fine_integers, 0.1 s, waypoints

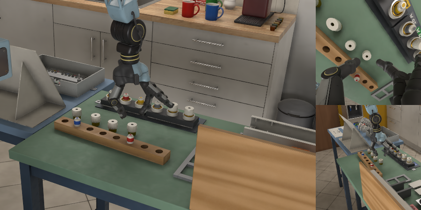R 708 -65 91, 7 -5 -100, 78 -62 9, 45, tips 0 -35 175, 30 124 157, 0 33 178, -30 123 159. Camera -410 -792 742, 79 45 -43, 51 -86 5
70833,-6486,9065,27572,13378,639,4454,0,-3498,17532,3034,12422,15707,0,3286,17786,-3034,12306,15854

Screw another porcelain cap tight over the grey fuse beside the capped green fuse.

70440,-6345,8351,27373,13906,540,4470,0,-3509,17524,3034,12365,15763,0,3172,17801,-3034,12515,15646
